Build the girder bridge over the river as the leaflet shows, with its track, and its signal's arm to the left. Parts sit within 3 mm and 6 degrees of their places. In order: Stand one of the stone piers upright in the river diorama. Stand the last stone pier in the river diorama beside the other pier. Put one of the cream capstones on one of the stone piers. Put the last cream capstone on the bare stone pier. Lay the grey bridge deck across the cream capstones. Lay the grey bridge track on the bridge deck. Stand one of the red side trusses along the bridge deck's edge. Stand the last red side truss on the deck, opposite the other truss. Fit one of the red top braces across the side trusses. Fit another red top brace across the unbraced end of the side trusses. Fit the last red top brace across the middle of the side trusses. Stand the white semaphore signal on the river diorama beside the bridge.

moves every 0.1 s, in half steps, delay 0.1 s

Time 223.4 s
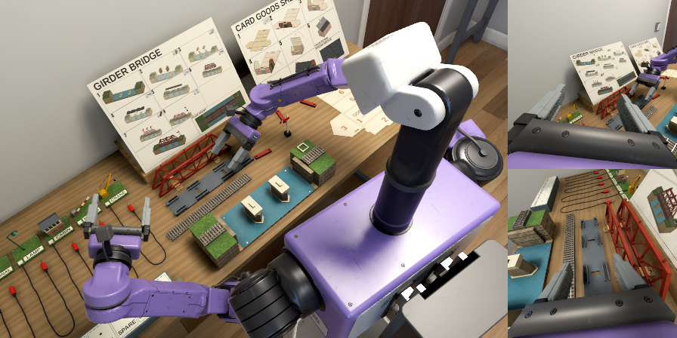C554 R454727425437556447435500576073e557655428 L411671360488509599593536508094e467732321

R475560477
R475554480
R480542483
R487532488
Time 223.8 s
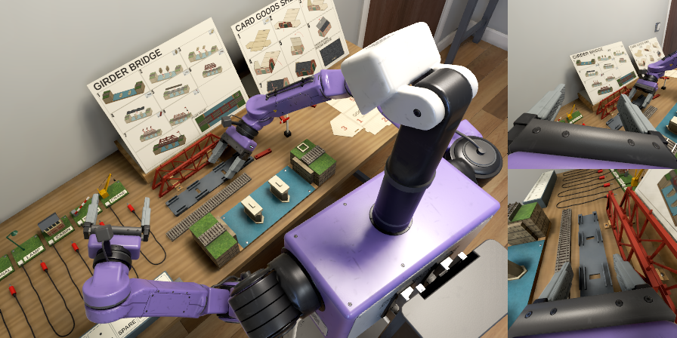C554 R450736422437556446435500576073e553661427 L411671360488509599593536508094e467732321

hold
R497510498
R498504499
R500502500500500500472
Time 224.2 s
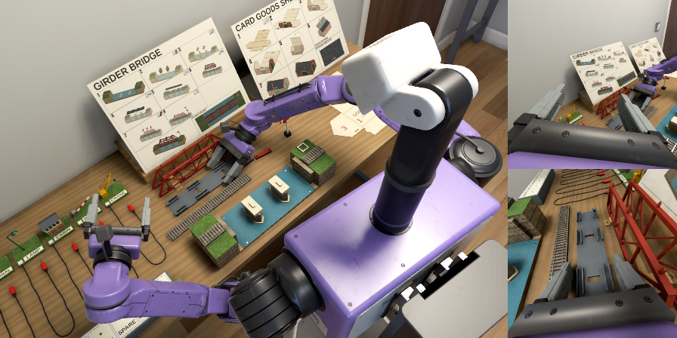C554 R449739421437556447435500576073e551664425 L411671360488509599593536508094e467732321

R500500500
hold
hold
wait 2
R501480498
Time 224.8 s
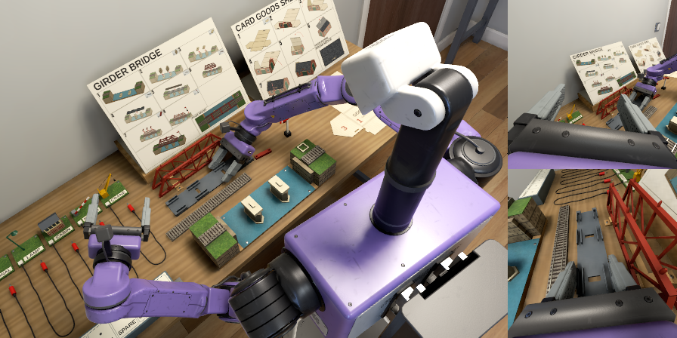C554 R449739421437556447435500576057e551664425 L411671360488509599593536508094e467732321

R505458496
R522434486
R545424476
R574422460501500498500e578406525
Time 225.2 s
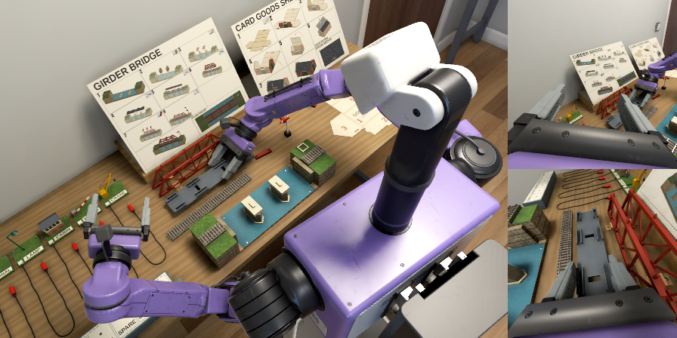C554 R450733420437557447435500576057e553660426 L411671360488509599593536508094e467732321

R595424448
R608430440
R614438435500498497500
R618448433
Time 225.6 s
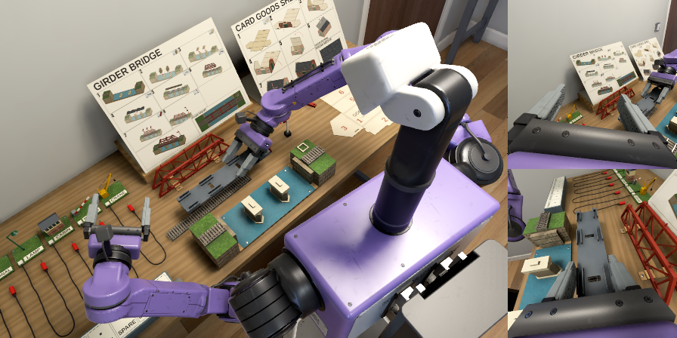C554 R465721412437558448436499577057e566644430 L411671360488509599593536508094e467732321

R618456433
R608470437
R594482445
R573502457500498500500
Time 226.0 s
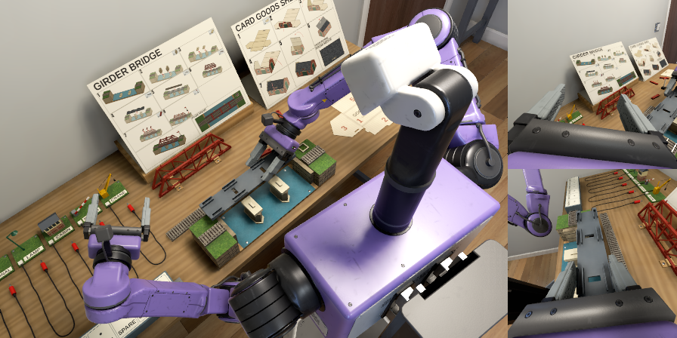C554 R483714402438558448436500577057e583633430 L411671360488509599593536508094e467732321

R554516470
R531518481
hold
hold
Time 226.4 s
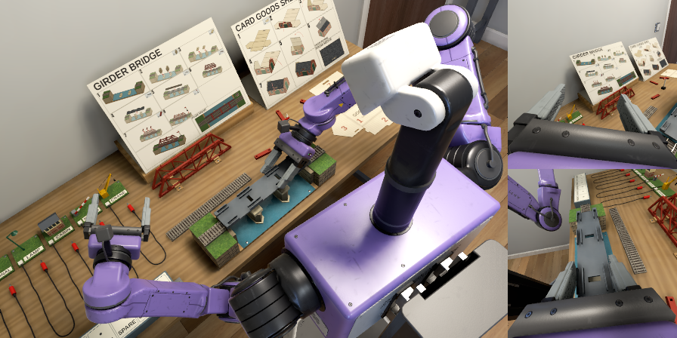C554 R491716397438558448435500576057e591632430 L411671360488509599593536508094e467732321

hold
hold
R502502501
R503506502
R502512501501500498500
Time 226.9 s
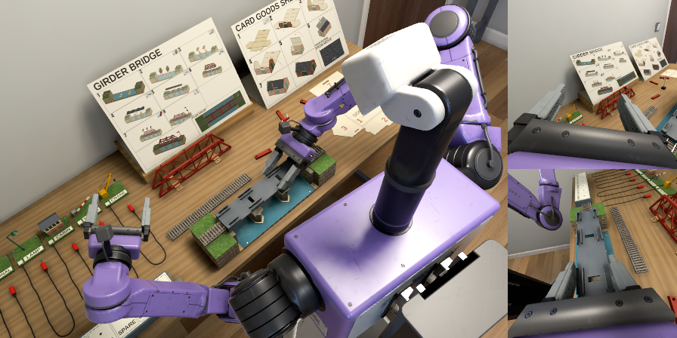C554 R491717397438558447435500576057e591632430 L411671360488509599593536508094e467732321

R502516501
R498516499
R497512498
R497510498499500502500
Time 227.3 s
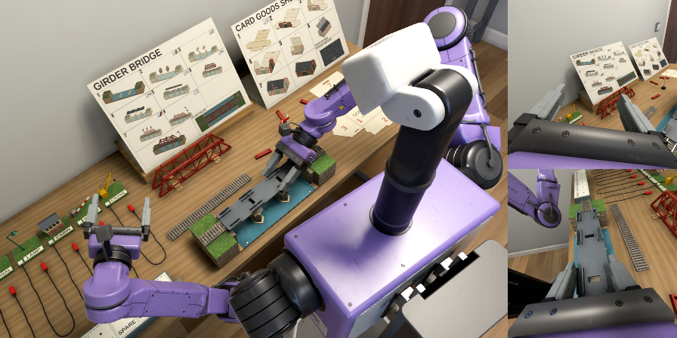C554 R491719397439559448435500576057e590633430 L411671360488509599593536508094e467732321

R498512499498500503500
R502516501496500505500
R502518501
R502516501498500503500
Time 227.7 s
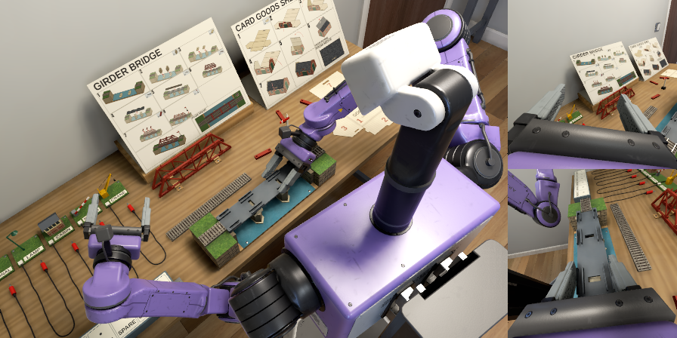C554 R491721397438558447435500576057e590636431 L411671360488509599593536508094e467732321

R501512498
hold
R500504500
hold
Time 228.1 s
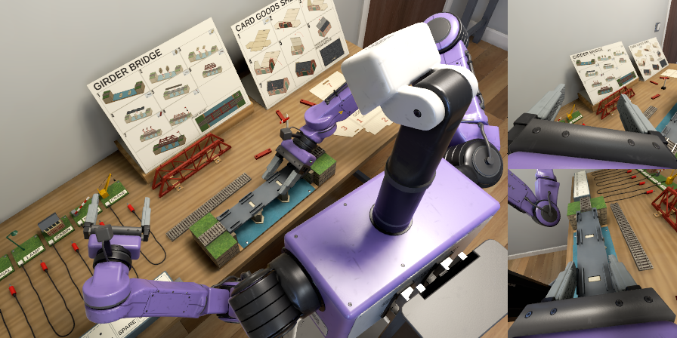C554 R491723397437556447435500576057e591639433 L411671360488509599593536508094e467732321

hold
hold
R500504500500500500514
hold
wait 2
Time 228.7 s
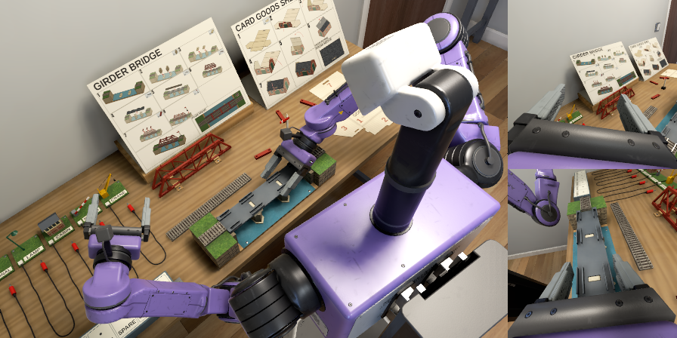C554 R491723397437556447435500576071e591639433 L411671360488509599593536508094e467732321

hold
hold
R510480507
R511462515500500500497
R486448522
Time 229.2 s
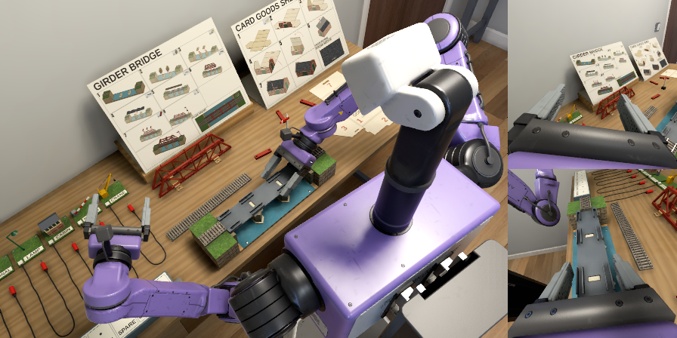C554 R492723397437556447435500576071e591639433 L411671360488509599593536508094e467732321

R452446525500498500492
R410460521
R381478515500498500493
R362498506500498500500
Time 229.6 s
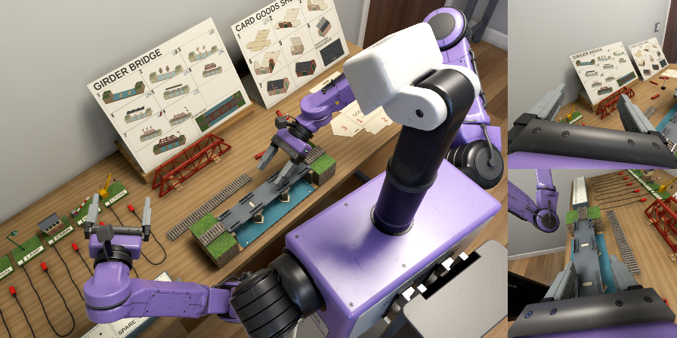C554 R487715401437556446435500576060e588634430 L411671360488509599593536508094e467732321

R357514500
R360532492
R369548483499500502500
R388562478
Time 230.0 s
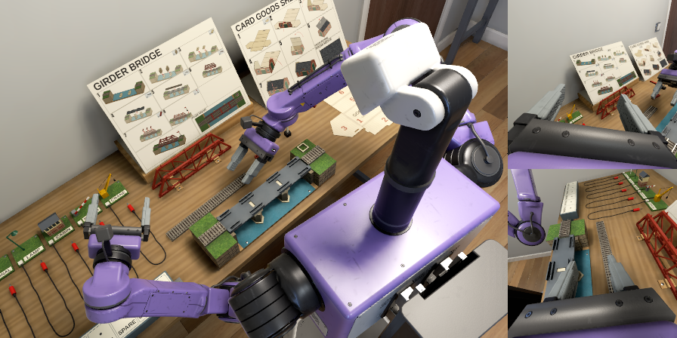C554 R462717401438557445434500575053e563641427 L411671360488509599593536508094e467732321

R413568474
R445552480
hold
hold
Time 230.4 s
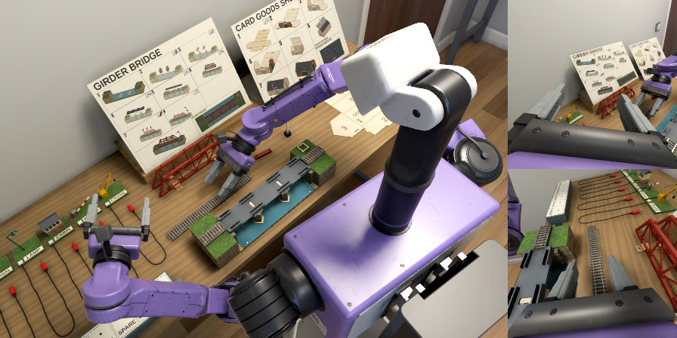C554 R449726398439556445433501575053e553649424 L411671360488509599593536508094e467732321

hold
hold
hold
R490526490
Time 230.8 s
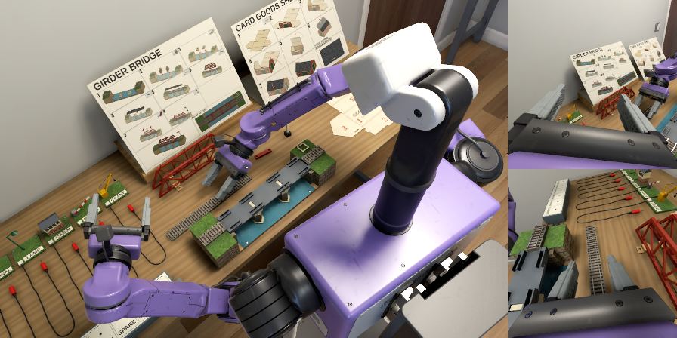C554 R448727397438556445434500575053e552650424 L411671360488509599593536508094e467732321

R479548482
R473562476
R474556478
R480544483
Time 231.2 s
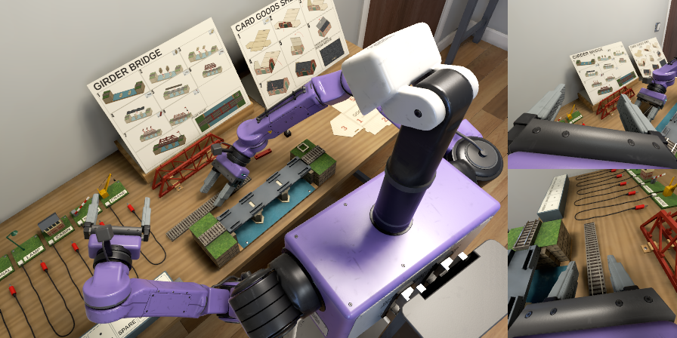C554 R445734395438556445434500575053e549655423 L411671360488509599593536508094e467732321

R487530488
R493518492
hold
hold
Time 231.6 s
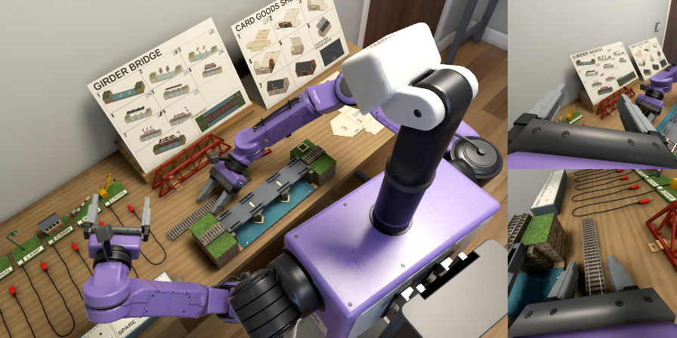C554 R443739393438556445434500575053e546660421 L411671360488509599593536508094e467732321

R500500500501500498465
hold
hold
hold
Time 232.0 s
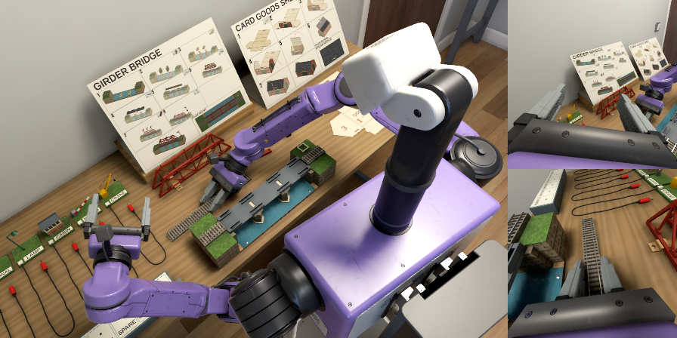C554 R442739393438557445434500575031e545660421 L411671360488509599593536508094e467732321

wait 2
R500480500
R503460500
R513432499
R530418500
R556408498
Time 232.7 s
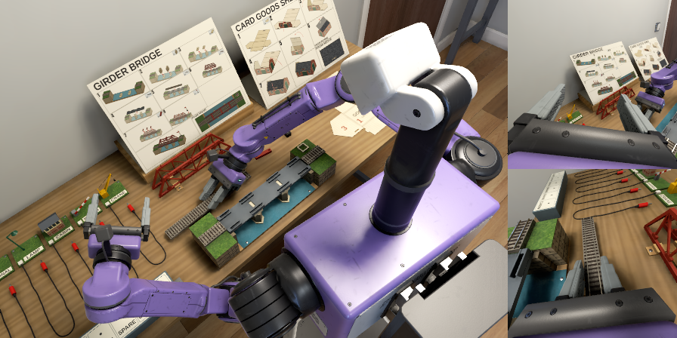C554 R443734393438557446434500575031e546656421 L411671360488509599593536508094e467732321

R582410496501500498500e580412526
R604418494e597412526
R619430493501502498500e608418522
R626448493501502498500e611430517
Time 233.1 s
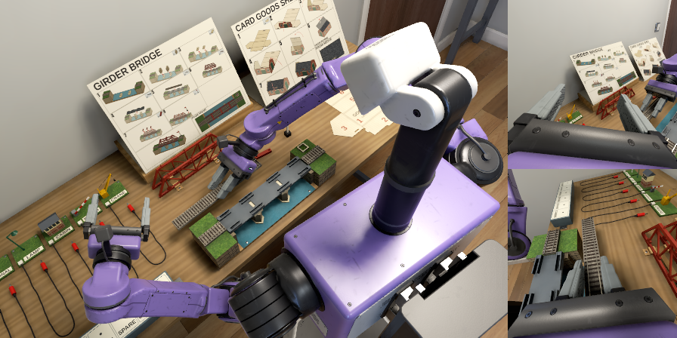C554 R454720393438558447435500576031e558642425 L411671360488509599593536508094e467732321

R627464491e612444512
R617482492502500497500e599462510
R602498493
R576516494
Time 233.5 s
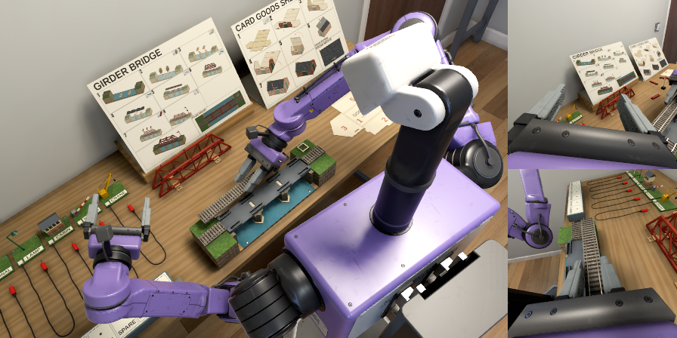C554 R473713392438558448436499577031e575632427 L411671360488509599593536508094e467732321

R554526497
R531524498
hold
hold
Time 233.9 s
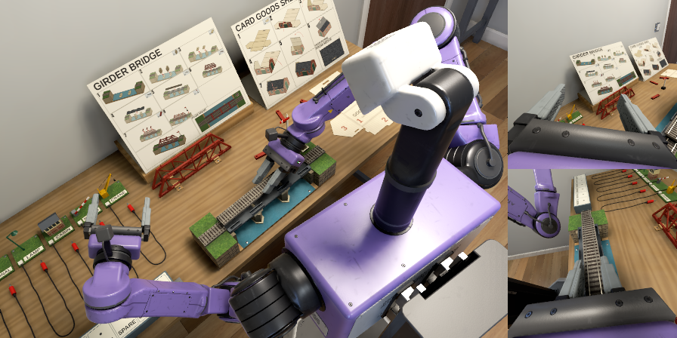C554 R484716391438559448435500576031e584632429 L411671360488509599593536508094e467732321

hold
hold
R500504500
R500508500498500499500
R500514500
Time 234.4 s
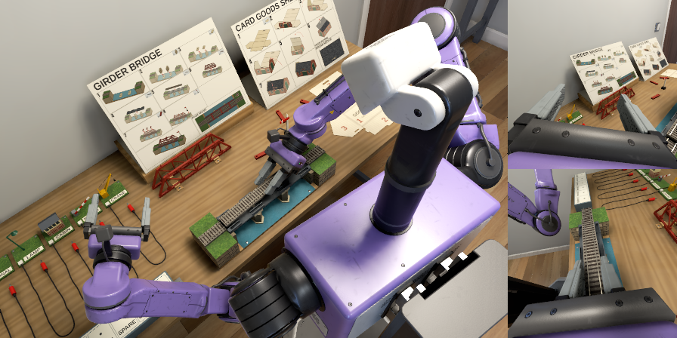C554 R484717391439559448435500576031e584633429 L411671360488509599593536508094e467732321

R500516500
R498514499
R497510498
R498508496499500502500
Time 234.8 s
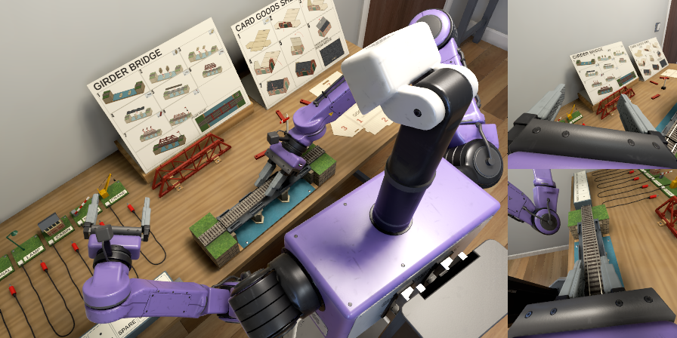C554 R484719391439559448435500576031e583635430 L411671360488509599593536508094e467732321

R500510497498500503500
R503512500
R502514501498500503500
hold
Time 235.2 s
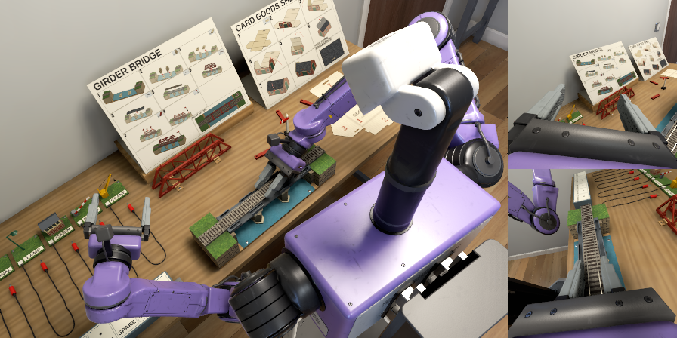C554 R484721391438558447435500576031e583637431 L411671360488509599593536508094e467732321

R502506501
R502504501
hold
hold
R500504500500500500515
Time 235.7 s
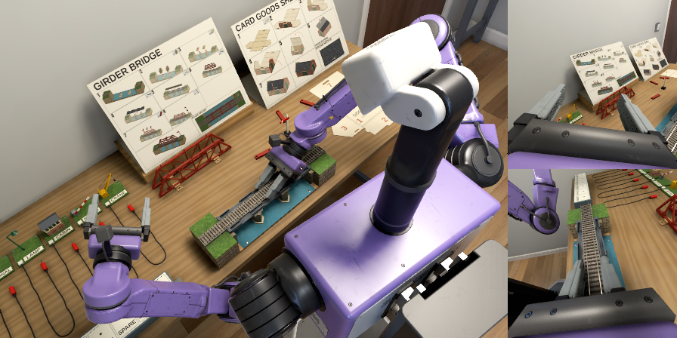C554 R484722391437557447435500576031e584639432 L411671359488509599593536508094e467732321

hold
hold
hold
hold
hold
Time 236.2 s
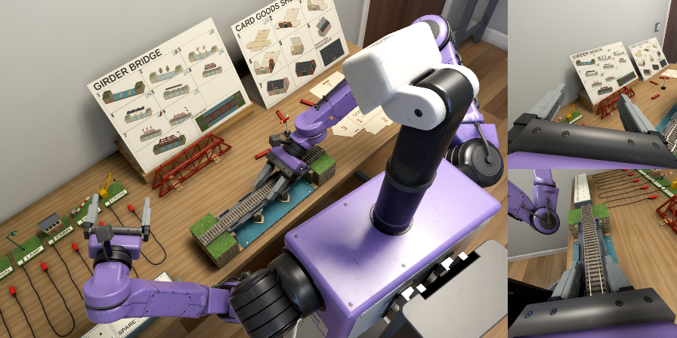C554 R484722391437556447435500576046e584639432 L411671360488509599593536508094e467732321

R508488506
R513472509
R506458505
R496458495
R491470491
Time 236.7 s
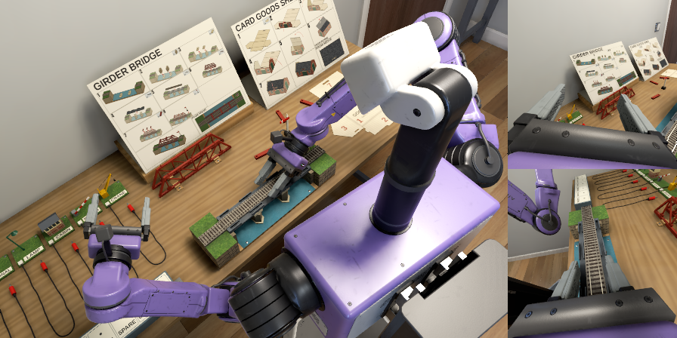C554 R485718392437557447435500576046e586636431 L411671360488509599593536508094e467732321

hold
hold
hold
R500498500
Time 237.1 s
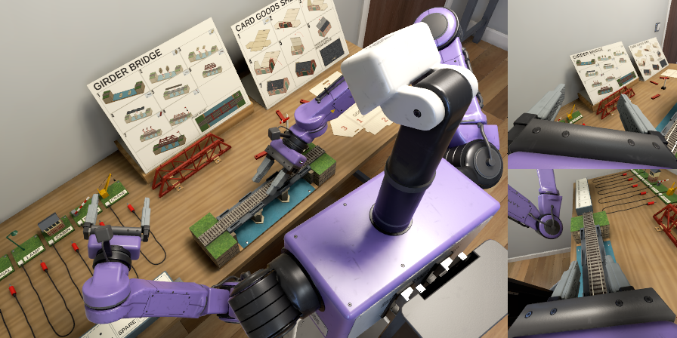C554 R484715391437557447435500576046e585633430 L411671360488509599593536508094e467732321

hold
B500500505
B500500518
B500500537
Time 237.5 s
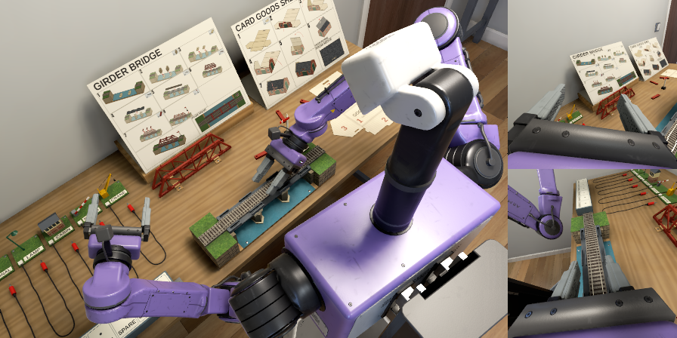C554 R484714390437557446435500576046e585633430 L411671359488509599593536508094e467732321

L498500496 B500500553
R497500497 B500500562
R497500497 B500500563
L500500497 B500500557
